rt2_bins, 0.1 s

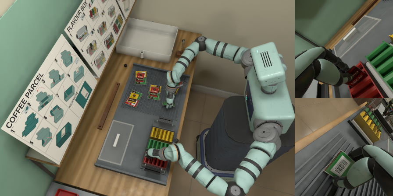R 532 -80 26, -3 -15 -99, 19 97 -16, 26, tips 13 21 104, 18 59 105, 3 59 105. L 629 287 92, 8 -2 -100, -99 12 -8, 0, tips 13 -32 104, 18 -43 106, 4 -45 105. Base. Camera 655 699 1343, 1 -52 -85, -100 -7 2

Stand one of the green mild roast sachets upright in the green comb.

0 128 128 129 133 126 128 204 128 128 128 128 128 128 128 128 128 128 128 128 126 127 126 255 128 130 128 128 126 128 128 126 128 128 128 128
